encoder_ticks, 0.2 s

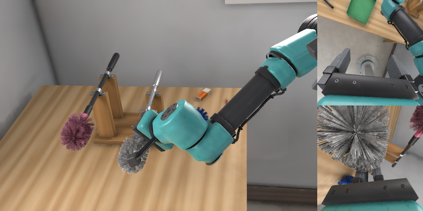R joints -23 77 52 -81 64 -7, 892 3 926, 58 -54 -61, 69 -8 72, 15. L joints -22 5 126 -43 37 -129, 513 192 1144, 44 -5 -90, 1 -100 7, 94. Camera 730 769 1575, 12 -80 -59, -99 -7 -10
1791,2919,2643,1125,2771,1974,15,1795,2110,3483,1562,2464,585,94

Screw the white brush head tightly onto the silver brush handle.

1811,2895,2765,898,2768,2237,0,1795,2110,3483,1561,2464,585,94
